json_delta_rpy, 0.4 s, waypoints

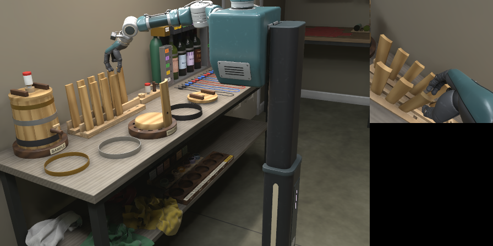R 765 -203 255, 0 1 -100, 100 0 0, 30, tips 15 24 125, 24 69 125, 6 69 126, -10 40 66, -22 39 60. Base. Camera -405 1152 676, 47 -80 -37, -87 -49 -4

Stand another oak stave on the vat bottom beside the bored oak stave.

{"arm": {"position": {"x": 14.4, "y": -2.2, "z": -0.8}, "rotation": {"roll": -0.3, "pitch": -0.3, "yaw": -1.4}, "grip": 0.32, "thumb": {"thumb_x": 0.2, "thumb_y": 0.1, "thumb_z": 0.0}, "middle": {"middle_x": 0.0, "middle_y": 0.3, "middle_z": -0.6}, "ring": {"ring_x": -0.1, "ring_y": -0.1, "ring_z": 0.0}, "little": {"little_x": 0.3, "little_y": 0.0, "little_z": 0.1}}}
